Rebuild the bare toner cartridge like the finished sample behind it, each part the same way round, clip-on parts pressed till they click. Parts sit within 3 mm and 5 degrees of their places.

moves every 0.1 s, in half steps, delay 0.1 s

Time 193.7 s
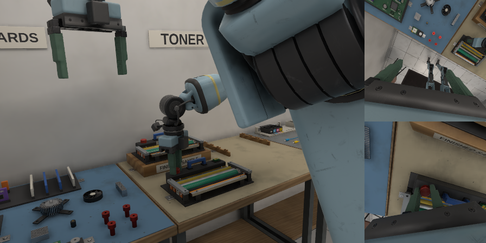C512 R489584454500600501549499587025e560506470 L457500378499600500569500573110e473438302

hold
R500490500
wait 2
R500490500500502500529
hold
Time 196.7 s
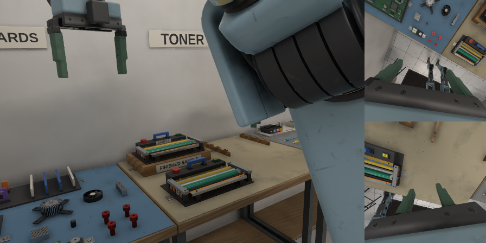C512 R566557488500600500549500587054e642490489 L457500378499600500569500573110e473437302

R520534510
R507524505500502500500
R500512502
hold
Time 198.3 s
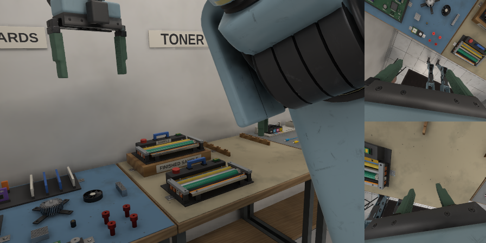C512 R572565491500600500550500587054e647493488 L457500378499600500569500573110e473437302

done
